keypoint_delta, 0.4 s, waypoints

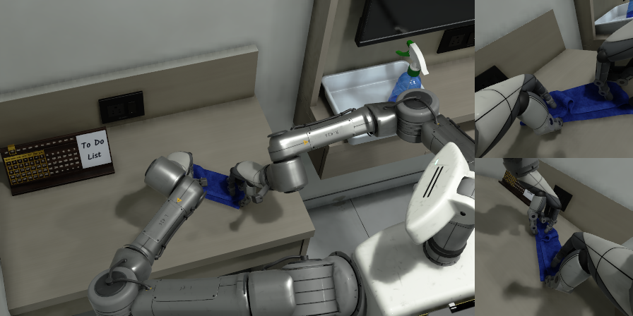R 78 1592 1055, -17 98 -6, -61 -6 79, 10, tips 15 31 134, 16 69 136, 7 47 80, -11 43 71. L -48 1589 1091, 18 98 4, -2 4 -100, 12, tips 15 -31 134, 16 -71 136, 7 -47 80, -11 -43 71. Camera 1613, 4 80 60, 100 -5 0

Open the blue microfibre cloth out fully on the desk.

R500500500495499507506500493t501504500i501491500m500500500r500500501 L501498502499501506499502488t501494500i501508500m500500500r500500500
